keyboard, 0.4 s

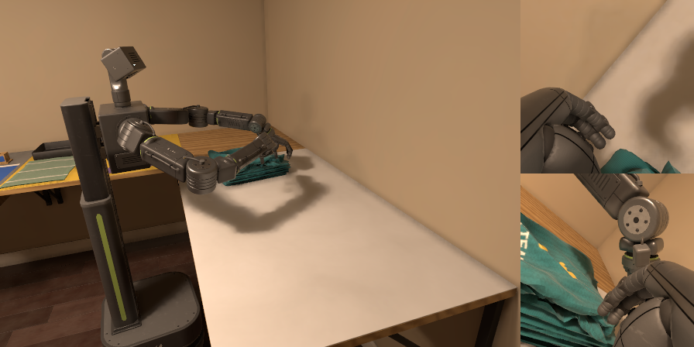R -12 459 1339, 1 88 47, 2 -47 88, 31, tips 13 17 104, 18 61 105, 3 61 105, -11 61 103, -23 63 92. L 85 512 1488, 9 100 0, -99 9 -7, 39, tips 13 -13 105, 17 -65 105, 3 -64 106, -11 -65 103, -24 -66 92. Base. Camera 601, -2 37 93, 100 5 0

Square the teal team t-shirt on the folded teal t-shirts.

L> d3 r1 w1 thumb 0 -2 0 index 0 2 0 middle 0 0 -1 ring 0 0 -1
